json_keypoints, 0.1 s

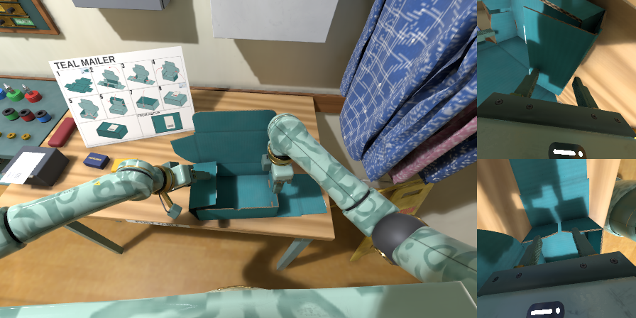R 433 -127 886, 1 -1 -100, -100 -2 -1, 59. L 441 105 892, 43 -48 -77, 1 85 -53, 66. Base. Camera 109 -3 1456, 58 -3 -82, -5 -100 0
{"right": {"points": [431.7, -125.8, 1006.2, 472.6, -126.3, 886.7, 393.5, -128.3, 885.8]}, "left": {"points": [389.1, 162.6, 983.9, 441.0, 141.8, 869.4, 440.5, 68.7, 914.7]}, "base": [0.0, 0.0, 0.000]}

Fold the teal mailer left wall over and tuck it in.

{"right": {"points": [431.8, -126.0, 998.1, 471.5, -126.3, 878.0, 391.3, -128.6, 878.3]}, "left": {"points": [390.2, 138.3, 972.5, 442.4, 124.3, 857.6, 441.9, 50.8, 896.4]}}
